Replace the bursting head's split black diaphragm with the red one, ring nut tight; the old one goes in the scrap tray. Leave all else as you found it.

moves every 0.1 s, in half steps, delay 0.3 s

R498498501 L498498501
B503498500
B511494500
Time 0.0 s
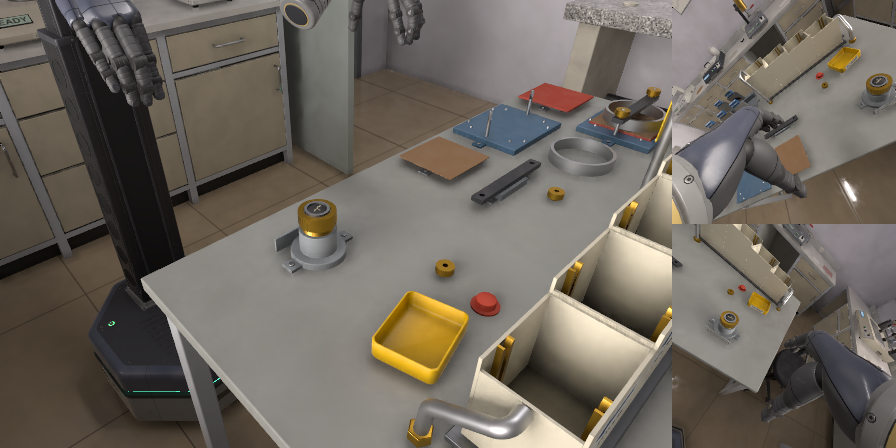C537 R433556403500600500571500430096t515488623i521606624m504606625r487607622l472604602e348539394 L516559469500600500429500571096t515512623i521394624m504394625r487393622l472396602e480562541

B522488500
R500504494 L500502494 B533483500
B541479500
B546475500
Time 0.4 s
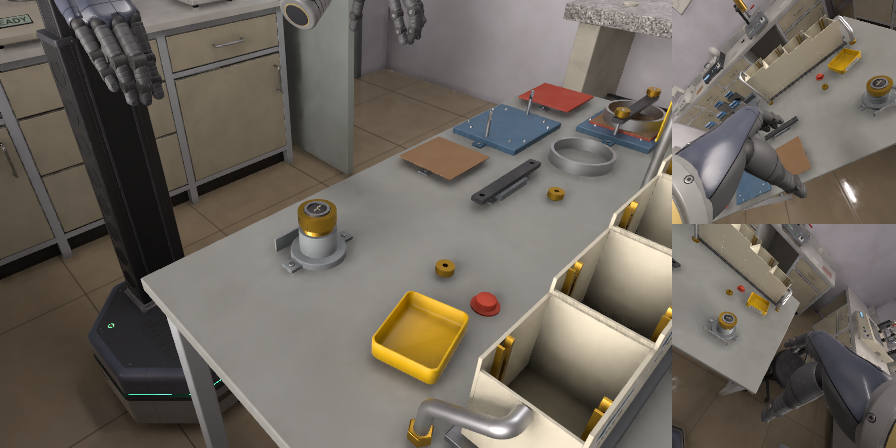C537 R434556400500600499571500430096t515488623i521606624m504606625r487607622l472604602e350539389 L517559465500600499429501570096t515512623i521394624m504394625r487393622l472396602e482561536

B549474500
B550474500
B547475500
B542477500
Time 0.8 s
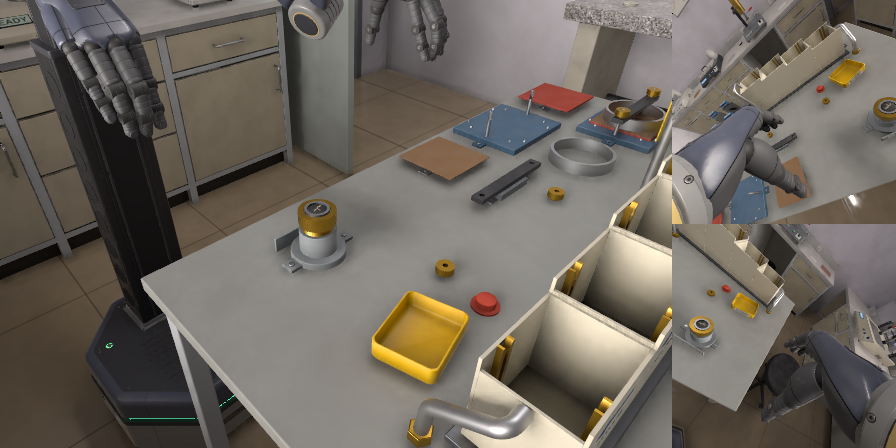C537 R441557376500600500571500430096t515488623i521606624m504606625r487607622l472604602e357539367 L525559442500600500429500571096t515512623i521394624m504394625r487393622l472396602e489562514

B535482500
B526487500
B515492500
hold
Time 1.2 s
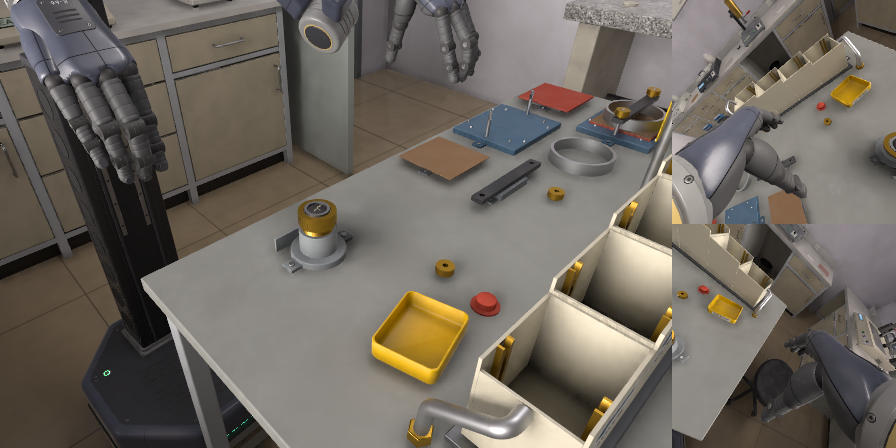C537 R447557358500600500571500430096t515488623i521606624m504606625r487607622l472604602e362539351 L530559423500600500429500571096t515512623i521394624m504394625r487393622l472396602e494562498

hold
hold
hold
hold
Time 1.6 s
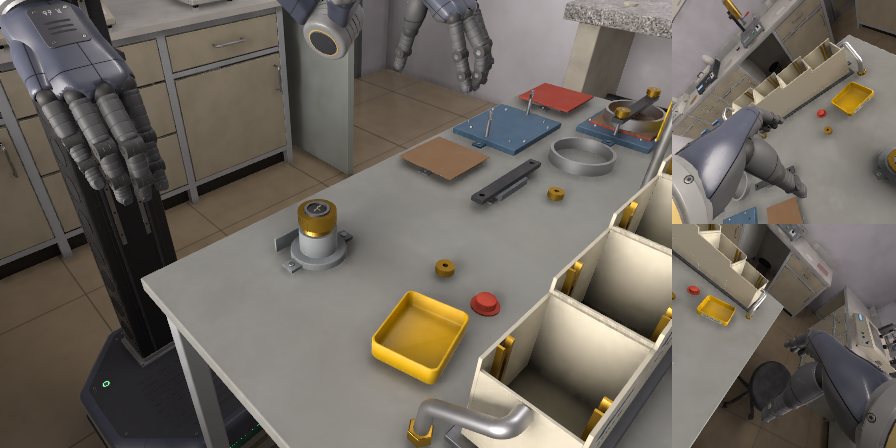C537 R448557352500600500571500430096t515488623i521606624m504606625r487607622l472604602e364539342 L532559417500600500429500571096t515512623i521394624m504394625r487393622l472396602e496562490

hold
hold
hold
hold
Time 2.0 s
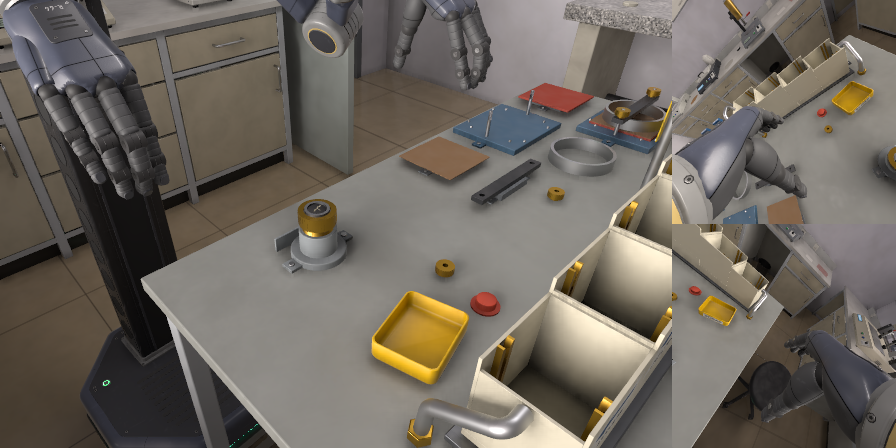C537 R449557352500600500571500430096t515488623i521606624m504606625r487607622l472604602e364539343 L532559418500600500429500571096t515512623i521394624m504394625r487393622l472396602e496562490

hold
hold
Lr500504501
Li501500500m501500500r500524499l501512505
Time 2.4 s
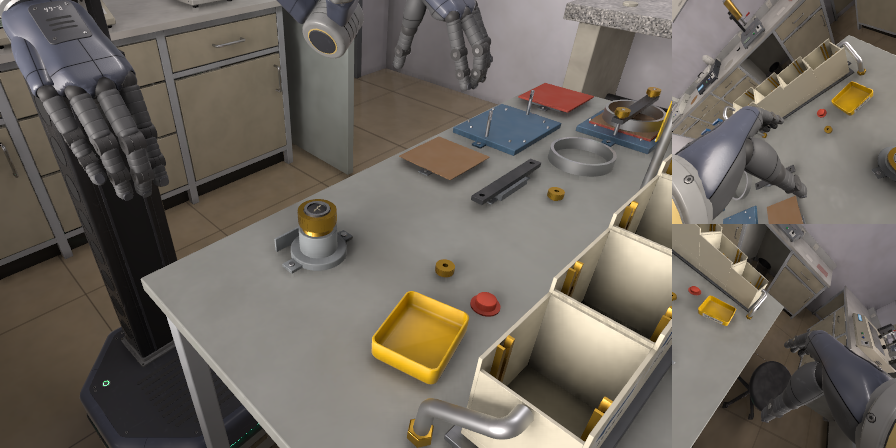C537 R448556353500600500571500430096t515488623i521606624m504606625r487607622l472604602e364539343 L532559418500600500429500571096t515512623i521394624m504394625r487393622l472396602e496562490

Li502500500m502500500r501558481l504543504
Lr502560455l507563481
Li502500500r503540449l506551456
Ll503524456
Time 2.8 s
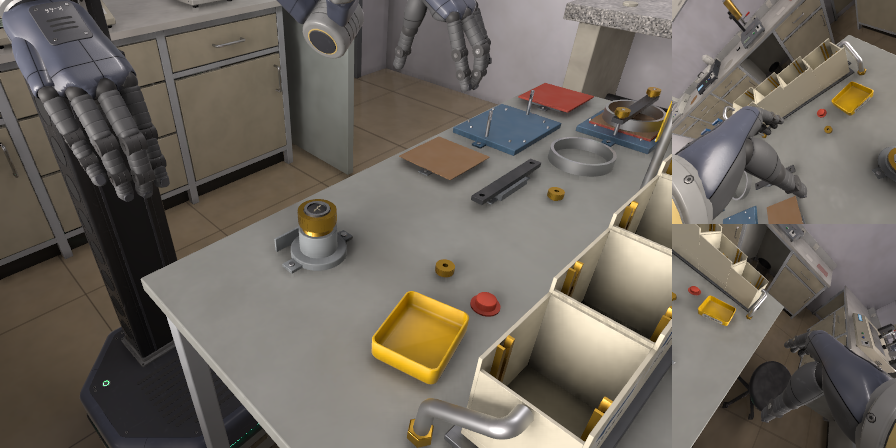C537 R449557352500600500571500430096t515488623i521606624m504606625r487607622l472604602e364539343 L532559418500600500429500571096t515512623i522394624m504394625r487408622l472402606e496562490

Lr501501487l500502475
Lr500501496l500500494
L491502499500504500500t500495501i500509501m500506500r500499496l500499497
L471514491500520500500t500488501i500514501m500512500r500499497
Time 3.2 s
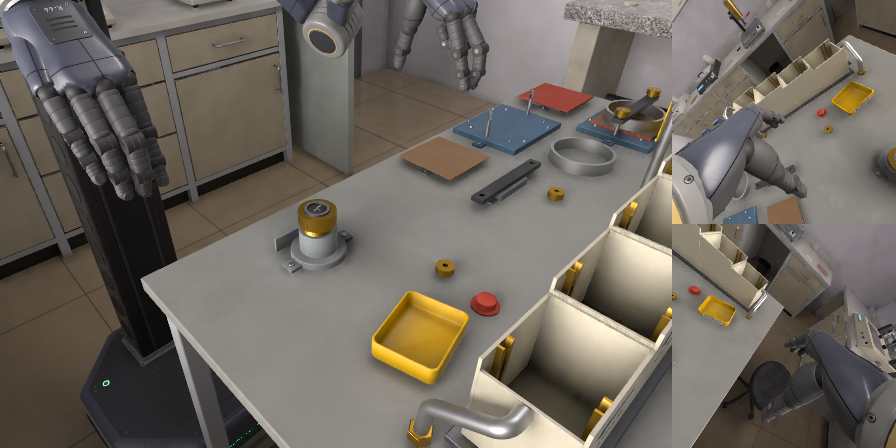C537 R449556352500600500571500430096t515488623i521606624m504606625r487607622l472604602e364539343 L532559418500600500429500571096t515512623i524395624m506394625r490461570l479462565e496562490

L450528484500534500500m500512500
L432540476500538500500t500494500i500504500m500505500
L421546471500538500500t500496500i500501500m500504500
L417548471500538500500t500494501i500503500r500500499l501500499
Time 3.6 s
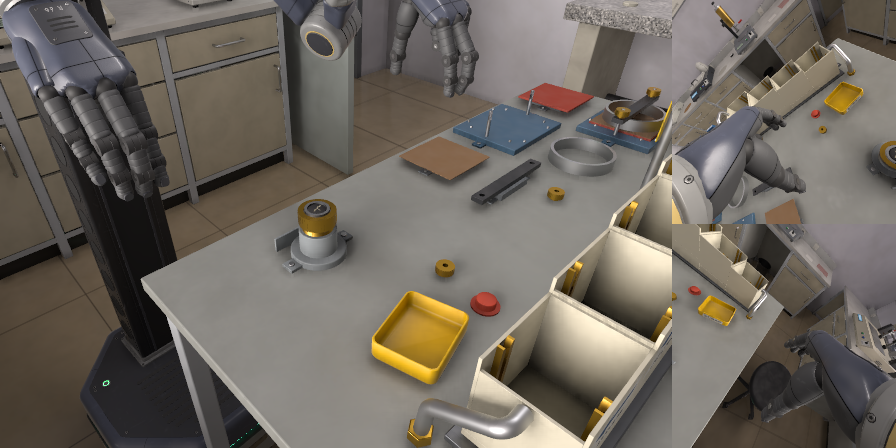C537 R449557352500600500571500430096t515488623i521606624m504606625r487607622l472604602e364539343 L528562416500600500437500577085t515504624i524406626m506402625r490460566l478461560e495563490

L419550472500536500500t500498500i500501500m500501500r499500500
L421550471498536501500t500499500m500501500e461524504
L424552473498538501500
L432558478500538500500
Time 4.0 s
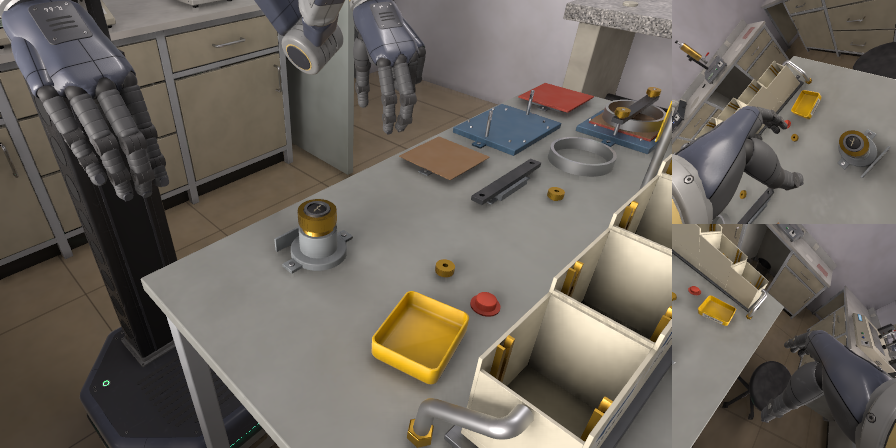C537 R448556352500600500571500430096t515488623i521606624m504606625r487607622l472604602e364539343 L511572410500600501462500592074t515497625i524410625m506408625r490460566l479461560e486570490

L442562481500538500500r501500500
L459562487498538501500
L476554494498536501500
L491538499500532500500
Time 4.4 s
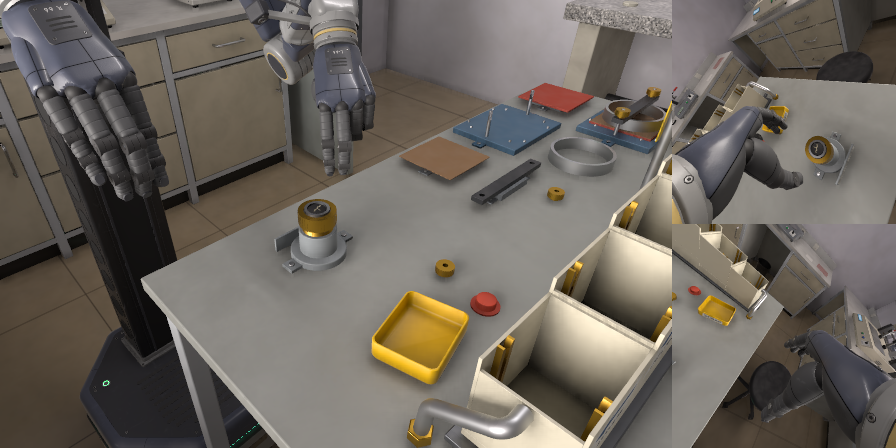C537 R448556352500600500571500430096t515488623i521606624m504606625r487607622l472604602e364539343 L495585404500600501490499599074t515498624i524409626m506408625r490460566l479461560e477575491

L499522503500526500500
L501512502500518500500
L499506503500508500500
hold
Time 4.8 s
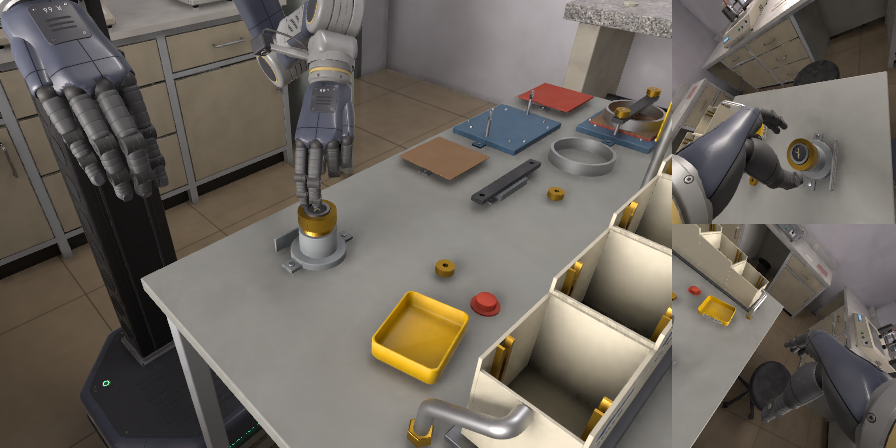C537 R448556352500600500571500430096t515488623i521606624m504606625r487607622l472604602e364539343 L491595402500600500516500599074t515497624i524409626m506408625r491460566l479461559e472577492

hold
hold
hold
hold
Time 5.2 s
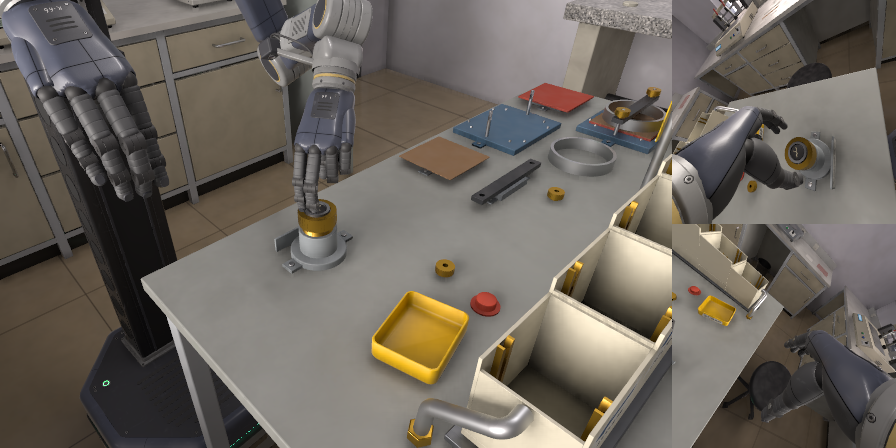C537 R448557352500600500571500430096t515488623i521606624m504606625r487607622l472604602e364539343 L491596402500600500521500598074t515497624i524409626m506408625r491460566l479461559e473577492

hold
L499498503
hold
L499498503
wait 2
L499516503500516500500t500496500i500504500m500505500
L498532501500532500500t500489500i500505500r499500499
L498538501500538500500t500497500i500502500m500503500r499500500
L499536503500538500500t500490500i500505500m500505500e531486497
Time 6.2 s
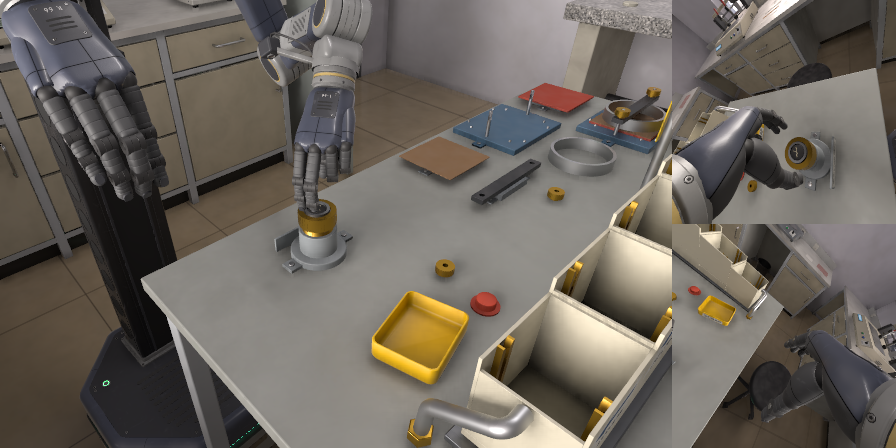C537 R448557352500600500571500430096t515488623i521606624m504606625r487607622l472604602e364539343 L491597403500600500523500597074t515497624i524409626m506408625r491460566l479461559e473577492

L499528503498534501500t500503500i500500499m501500500r500500501e531484497
L501518502498528501500t500497500i500503500m501504500
L498510501500518500500t500491500i500510500m500510500
L498506501500510500500i500513500m500512500
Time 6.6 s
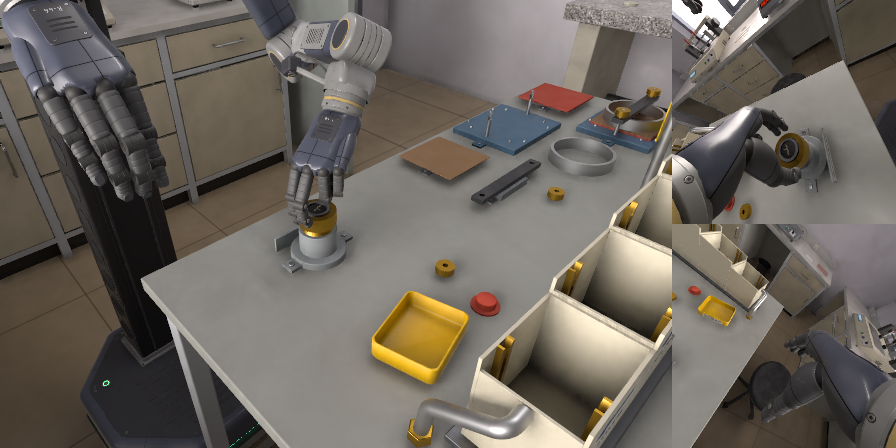C537 R449557352500600500571500430096t515488623i521606624m504606625r487607622l472604602e364539343 L491605403500600500552500586059t515488625i524415625m506414625r490460566l479461559e480574492

L499502503t500502500i500512500m500512500
Lt500492499i499502500m500503499r500500499
Lt501474495i498509499m500510497r500500497l500500498
Lt503456488i498516497m499516494
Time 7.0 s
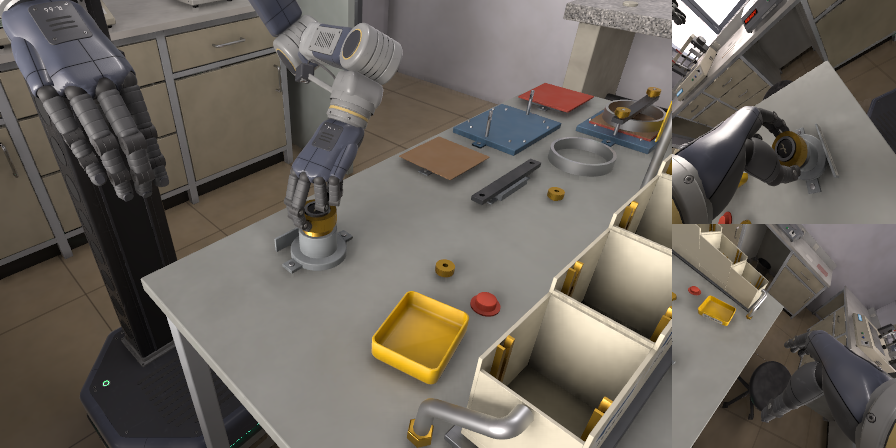C537 R448556352500600500571500430096t515488623i521606624m504606625r487607622l472604602e364539343 L491607402500600500560500580053t516488625i524420626m506420626r490460566l479461559e482572491

Lt503455486i498520496m499520494r500500497l501500497
Lt504455485i498524495m500523493r500500497
L498500501500492500500l501499497
L498502501502456499500r500500497
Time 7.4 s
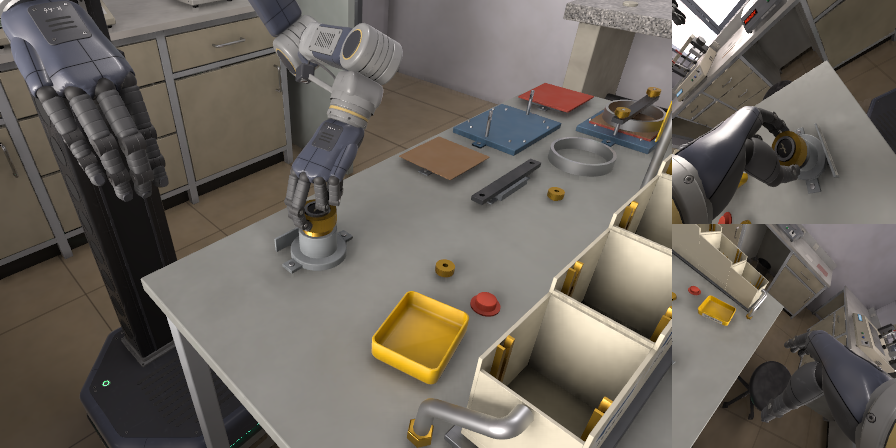C537 R449556352500600500571500430096t515488623i521606624m504606625r487607622l472604602e364539343 L491607403500600500559500580051t515485624i524420626m505420625r490460563l479461557e482572491

L499502503502418499500r500500497l500500498
L501502502499398498500t509455485m498524493l500500498
L504502500499392498500t512455485i496522495r500499497l500500498
L504500500500392500500
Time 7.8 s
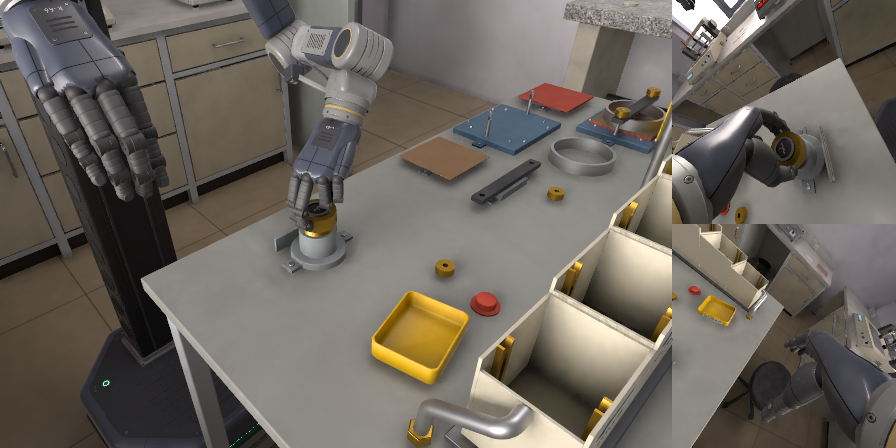C537 R448556352500600500571500430096t515488623i521606624m504606625r487607622l472604602e364539343 L490607403500600500532500595050t509485624i525421626m508419625r490460560l479460554e472577493

L503502501502394499500
L501502504502398499500i497523495m500523493r500499499l500499499
L500502504500404500500
L500502504500408500500e550498484
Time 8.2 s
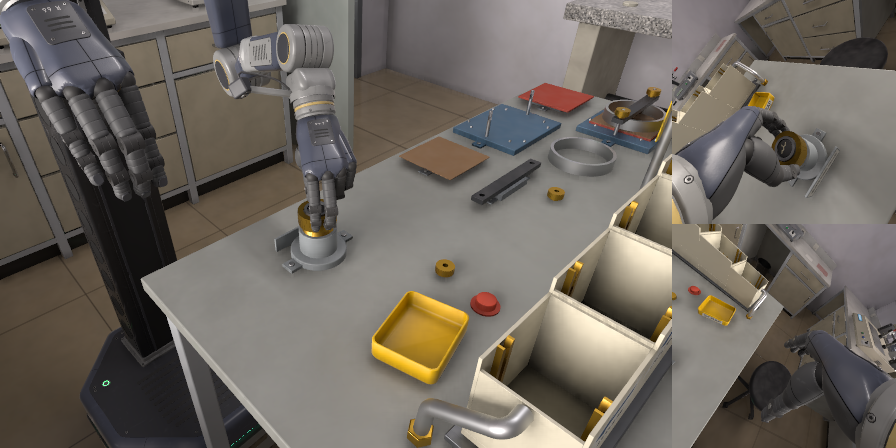C537 R448557352500600500571500430096t515488623i521606624m504606625r487607622l472604602e364539343 L491607402499600500455499589050t516486625i524421625m505421625r490459557l479460552e447583491

L500502504502408499500i498524495r499499499l500499499
L501502504502404499500
L501502504499398498500t502455485r500498499
L501500504499410498500
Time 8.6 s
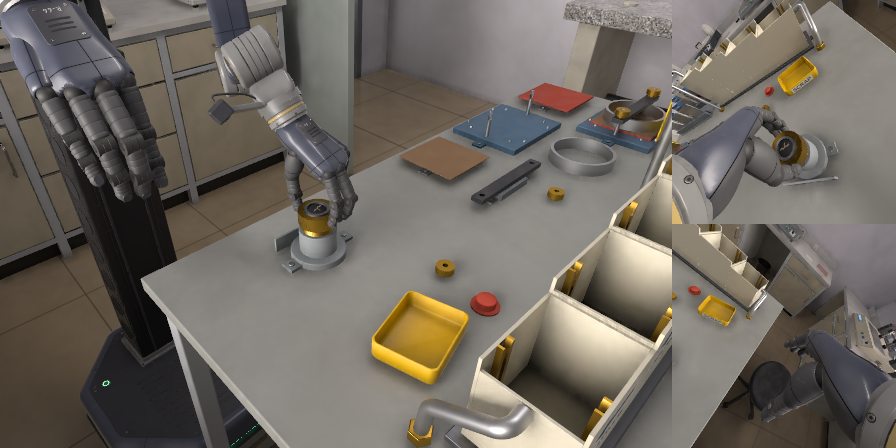C537 R448557352500600500571500430096t515488623i521606624m504606625r487607622l472604602e364539343 L491607403499600500408499539050t518486625i524420625m505421625r490459557l478459551e456582487

L501500504502440499500
L501500504502464499500
L501500504500472500500
L501498504498474501500e495494476
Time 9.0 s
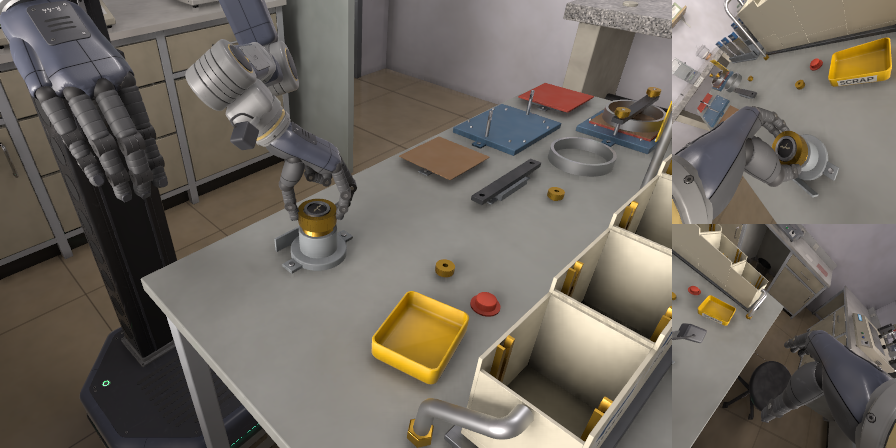C537 R448557352500600500571500430096t515488623i521606624m504606625r487607622l472604602e364539343 L491607402500600500402500483050t517486625i524421626m506421625r490457556l478458551e467579475

L501500502500474500500e462504473
L501500504500474500500t502455485m500522493r499500500e438510470
L501500504500474500500e434508471
L502500506501478497500t501469493i498515498m500515497e445502473
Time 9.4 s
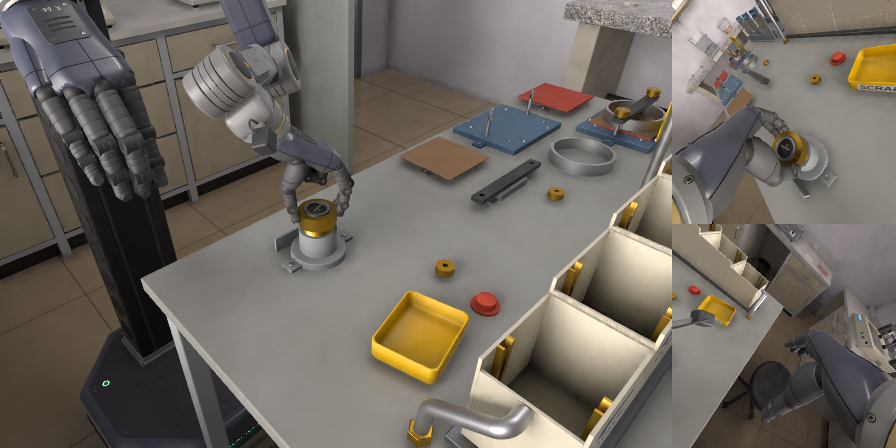C537 R448556352500600500571500430096t515488623i521606624m504606625r487607622l472604602e364539343 L491607402500600500408500460050t516486625i524421626m506421625r490457556l478458551e465577467

L500502506t500492500i500504500m500504500r501500500
L500502506500500500500t500501500i500499500m500499500
Lt501502500i500498500m500498500
L500502504500502500500t500502500i500496500m500496500
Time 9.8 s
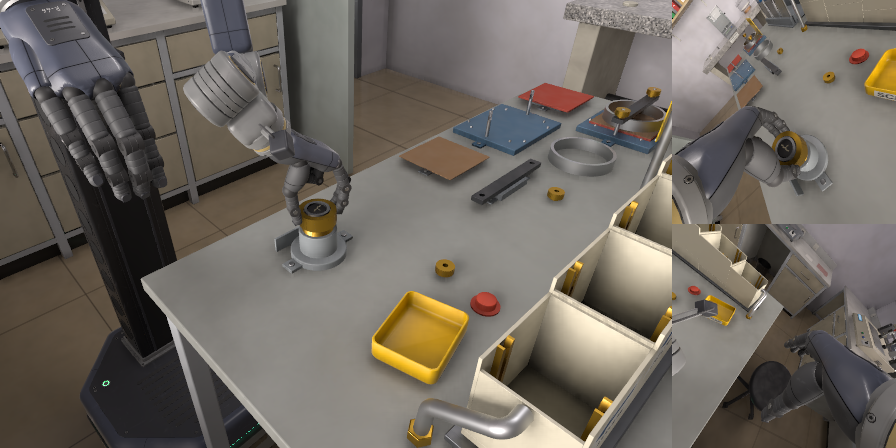C537 R448557352500600500571500430096t515488623i521606624m504606625r487607622l472604602e364539343 L491607402500600500415500447051t516486625i524421626m506420626r490457556l478458551e455578462

Lt500504500i500494500m500495500r500500501l500500501
Lt499506500i499494500m500495500r499500503l500502504
L501498502500514500500t499503500i499498500m500498500r499501503l500501503
L501498502500554500500t499500500i499501500r500502507l501502505
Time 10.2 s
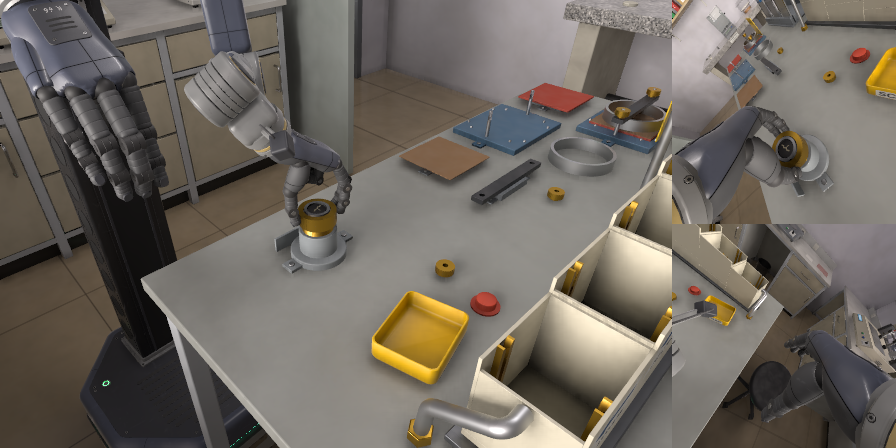C537 R448557352500600500571500430096t515488623i521606624m504606625r487607622l472604602e364539343 L491607403500600500414500448059t516491625i525416626m506417626r491457556l478458551e454579463

L499500503498590501500t499497500r500501504l501500503
L497500503498604501500r500500504l500500503
L499498503500604500500r500500502l500500502
L499498503500602500500
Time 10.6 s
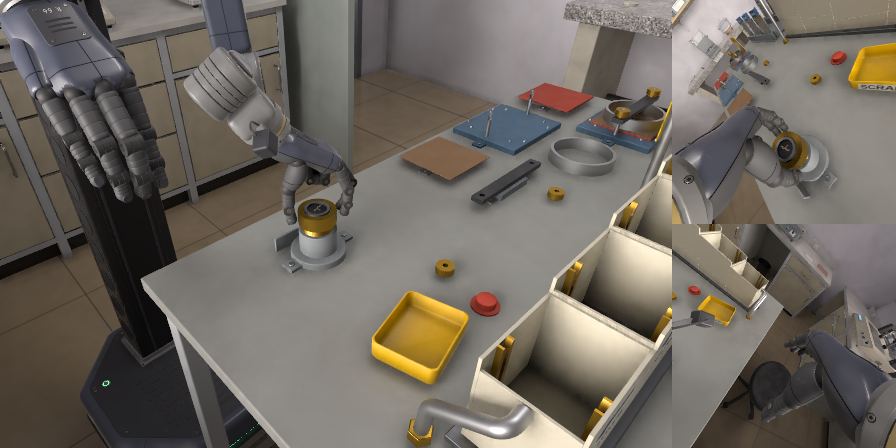C537 R448557352500600500571500430096t515488623i521606624m504606625r487607622l472604602e364539343 L491607403500600500401500483064t515493625i523415626m506415626r490459562l479460556e452581472

L500500500498600501500r500500502l500500501
L500500500497598499500r500501502l500500501
L501498502497594499500
L499498503498592501500
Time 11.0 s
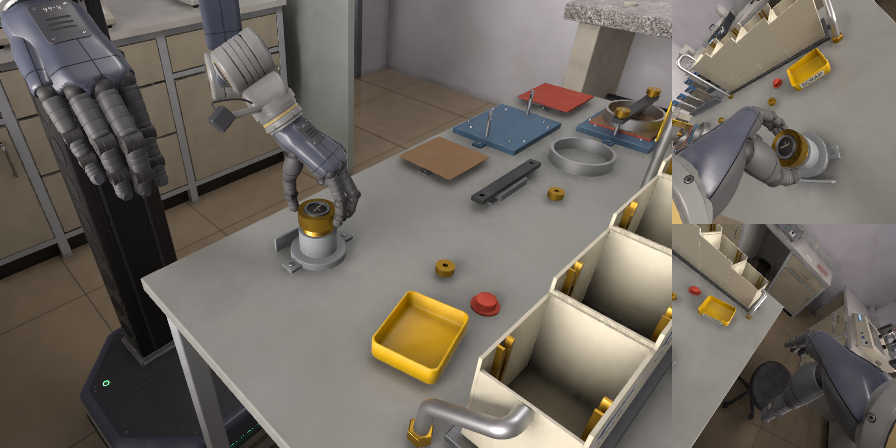C537 R448556352500600500571500430096t515488623i521606624m504606625r487607622l472604602e364539343 L491607403499600501418499558062t515492625i523415626m506415626r490459564l478460558e444583487

L501498502498594501500
L501500502500600500500l501501501
L500500500500604500500
L498498501498606501500
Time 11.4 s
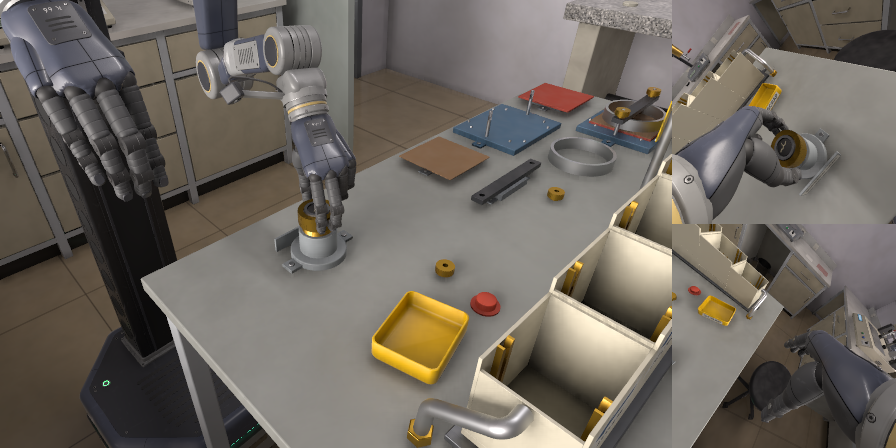C537 R448556352500600500571500430096t515488623i521606624m504606625r487607622l472604602e364539343 L491607403500600501467499594062t515492625i523415626m506415626r490460566l478460559e443583488

L499498503498606501500t500501500i500499500m500501500
L499498503500582500500t500493500i500504500m500505500
L499498503500544500500t500491500
Lm500505500
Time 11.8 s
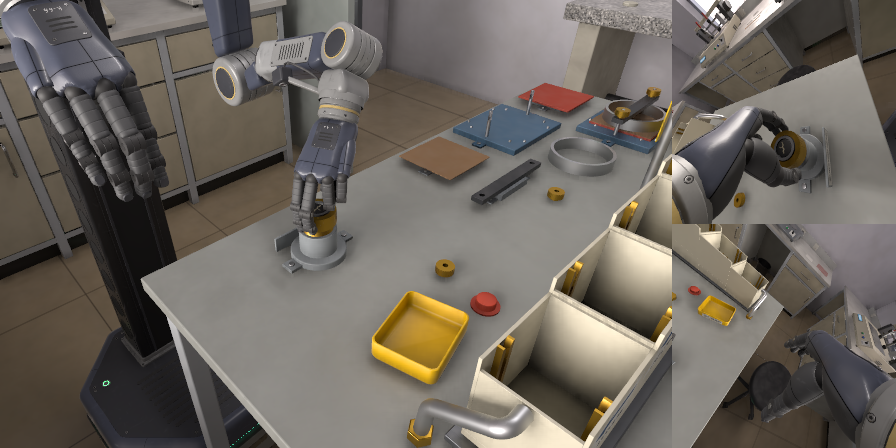C537 R449557352500600500571500430096t515488623i521606624m504606625r487607622l472604602e364539343 L491607403500600500552500585062t515492625i523415626m506415626r490460566l479461560e458581475

L499500503500494500500t500502500i500500499m500501500
L499500503500462500500t500494499i500504500m500505499r500500499l500500499
L499500503500424500500t501485498i500508500m500509498r500500497l500500497
L499500503500400500500t502478496i499510499m500512497l501500497
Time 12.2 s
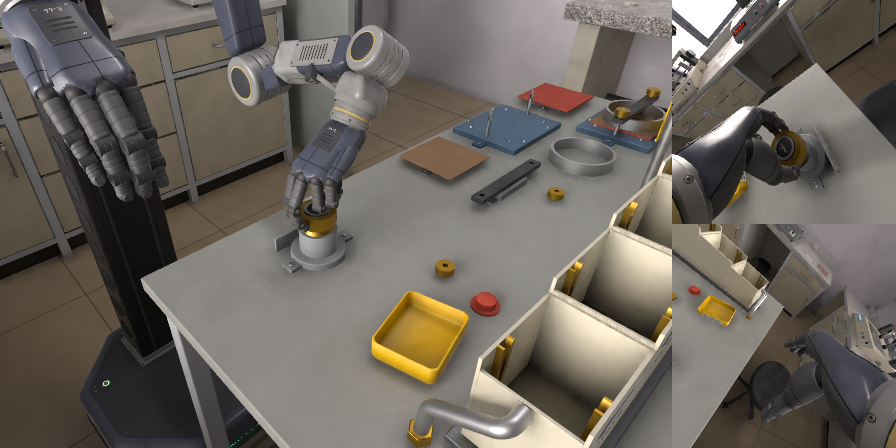C537 R448557352500600500571500430096t515488623i521606624m504606625r487607622l472604602e364539343 L491607403500600500566500575055t515488625i524418626m506418626r490460566l479461560e462579472

L499498503500394500500i499510499r500500497
L499498503500396500500t502478496i499512498m500513497r500500497l501499497
L499498503500402500500
L499498503501406497500r500500497
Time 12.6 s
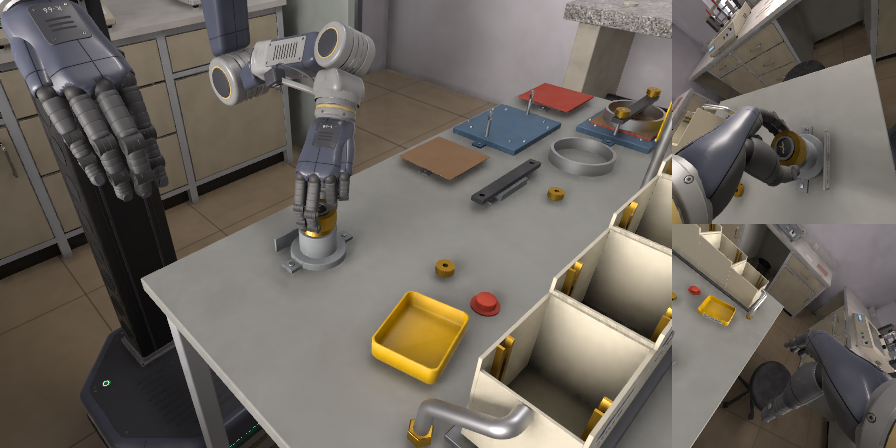C537 R448556352500600500571500430096t515488623i521606624m504606625r487607622l472604602e364539343 L491607403500600500515500599052t515486624i524419626m506419626r490460563l479461557e452582480

L499498503501408497500r500500497l500500498
L499498503500408500500
L501498502500404500500i498512499r499499497l500500498
L501498502500398500500
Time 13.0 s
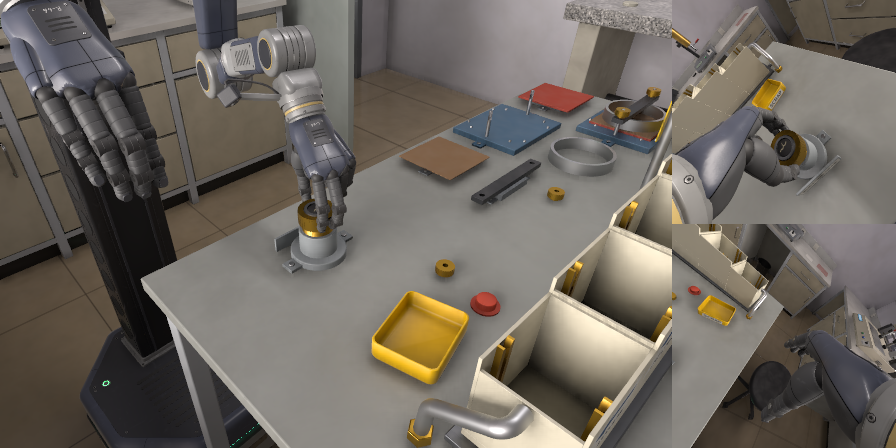C537 R448557352500600500571500430096t515488623i521606624m504606625r487607622l472604602e364539343 L491607403500600500437500578052t515486624i525419625m506419625r491460560l479460554e442583489

L501498502500394500500
L501498502502394499500r500499499l500499499
L501498504502394499500
L501498504500398500500t501482497i499509499m500510498
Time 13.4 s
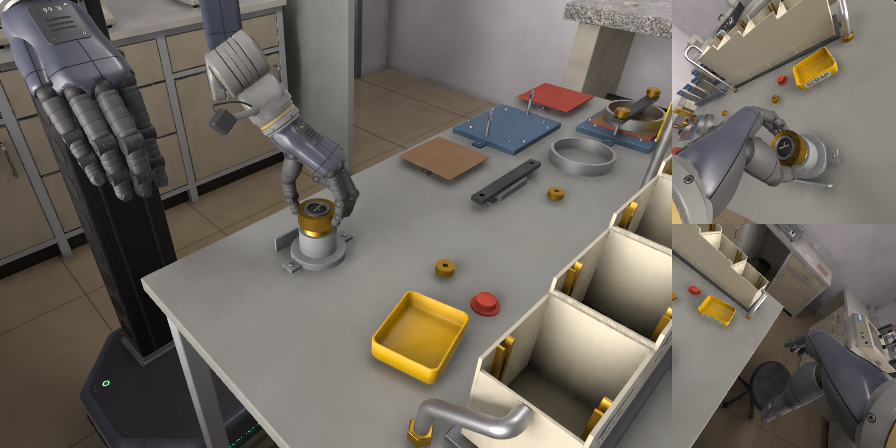C537 R448557352500600500571500430096t515488623i521606624m504606625r487607622l472604602e364539343 L491607402499600500403500523052t516486624i524419625m506419625r490459557l479460552e447583484

L500498504500436500500t500493500i500503500m500503500
Lt501500500i500499500m500499500r500501500l500501501
Lt500501500i500497500m500498500
Lt500502500i500496500m500496500
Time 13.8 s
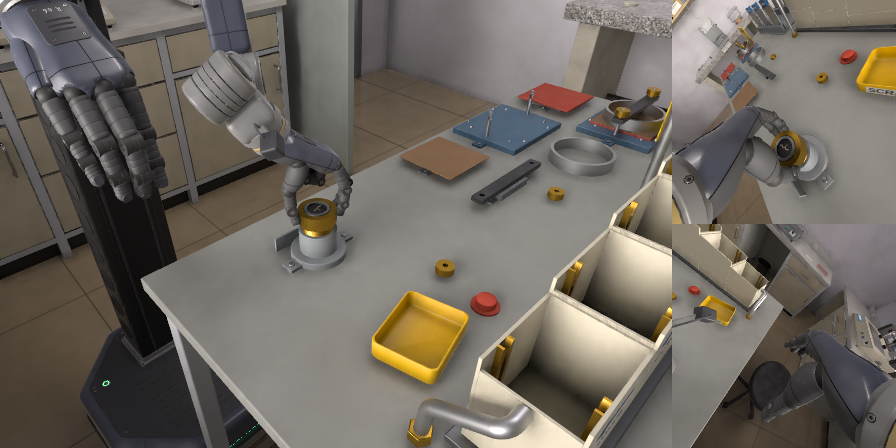C537 R448557352500600500571500430096t515488623i521606624m504606625r487607622l472604602e364539343 L491607402500600500413500451052t515487624i524420625m506420625r490459557l478459551e454579465

Lt500502500i500496500m500496500
Lt500502500i500498500
Lm500499500
Lr500501502l501500502
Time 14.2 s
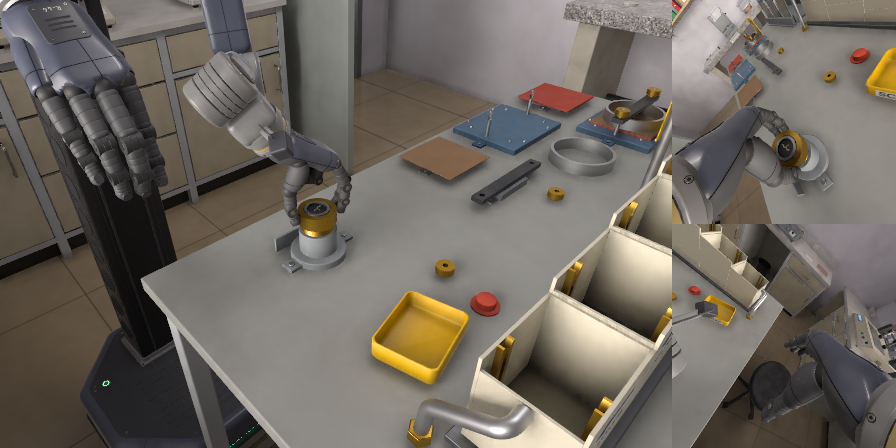C537 R448556352500600500571500430096t515488623i521606624m504606625r487607622l472604602e364539343 L491607403500600500415500448058t516490625i524416625m506417626r490460557l478460552e454578462

L501498502500522500500t499501500r500499505l501501504
L501500502498564501500t499500500i499500500r500500505l500501503
L499500503498594501500r500501504l500500505
L498498505500604500500r500501503
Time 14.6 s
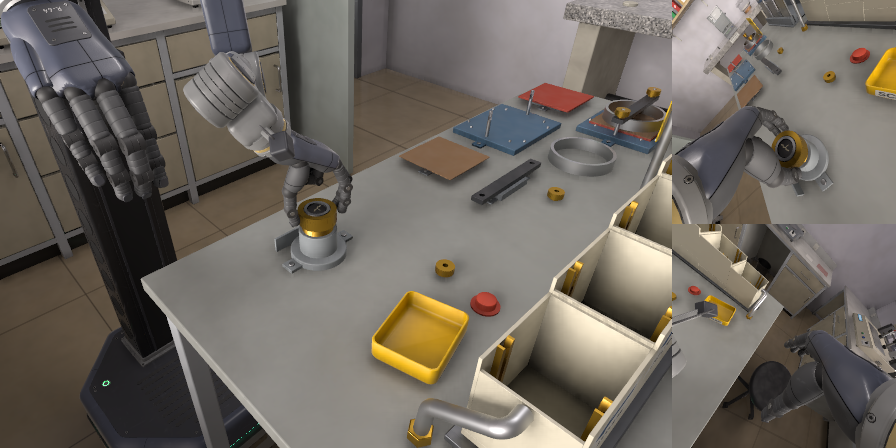C537 R448557352500600500571500430096t515488623i521606624m504606625r487607622l472604602e364539343 L491607402500600500413500450061t516491625i524415625m506415626r490460558l479460553e454578462

L499498503500604500500
L499500503498602501500r500500502
L501500502497600499500l501500501
L501498502497596499500r500499502
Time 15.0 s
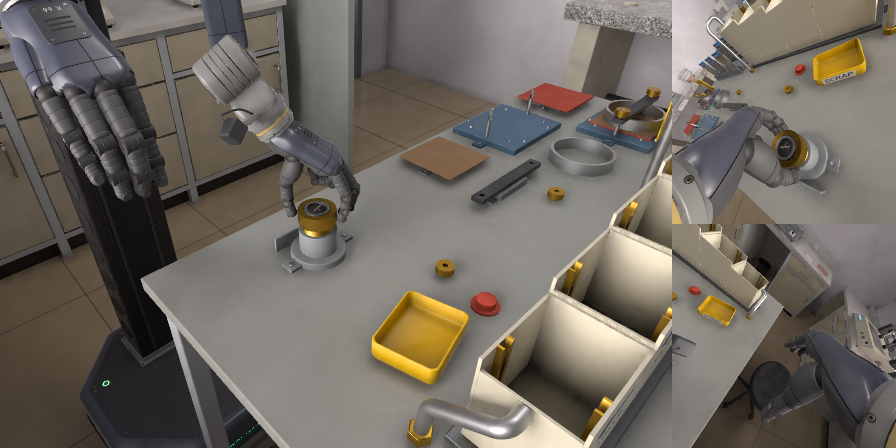C537 R448556352500600500571500430096t515488623i521606624m504606625r487607622l472604602e364539343 L491607403499600501401499517062t515491624i523415625m506415626r490461564l478461558e450582478

L501498502500594500500
L499500503500594500500
L501500502498596501500
L501500502498600501500
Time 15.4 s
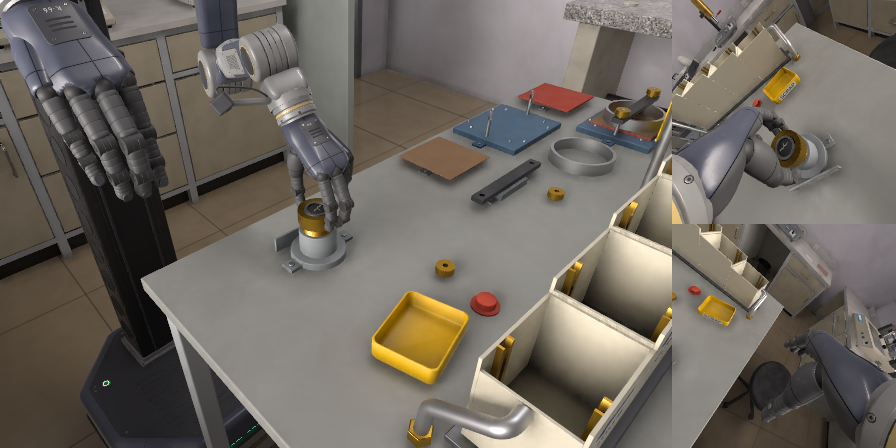C537 R448557352500600500571500430096t515488623i521606624m504606625r487607622l472604602e364539343 L491607403500600501439499579062t515491624i523415625m506415626r490460566l479461559e443583489

L498498501498604501500
L498498501500606500500
L499498503500604500500t500498500i500502500m500503500
L499498503498574501500t500495500i500505500m500505500
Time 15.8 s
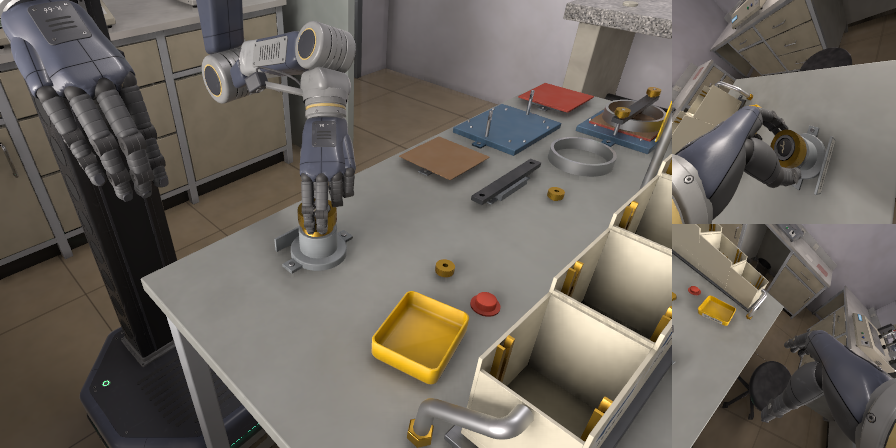C537 R448557352500600500571500430096t515488623i521606624m504606625r487607622l472604602e364539343 L491607403500600500509500600061t515491624i523415625m506415626r490460566l479461560e447583483

L499498503498536501500m500505500
L499498503500508500500t500496500i500505500m500506500
L499498503502490499500t500498500i500501500m500502499
L499500503500456500500t500489499i500505499m500505498r500500498l500500498
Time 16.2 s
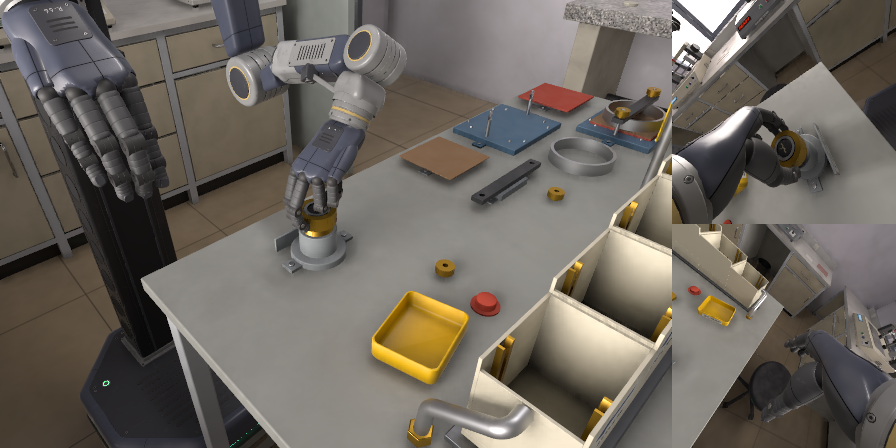C537 R449557352500600500571500430096t515488623i521606624m504606625r487607622l472604602e364539343 L491607402500600500568501574055t515489625i523418625m506418626r490460566l479461560e462579472

L499500503500418500500t502481497i499508499m500509497r500500497
L499498503500398500500t502478497i499510499m500511498l500500497
L499498503499394498500t502478496i499512499m500513498r500500497
L499498503499398498500r500500497l501500498
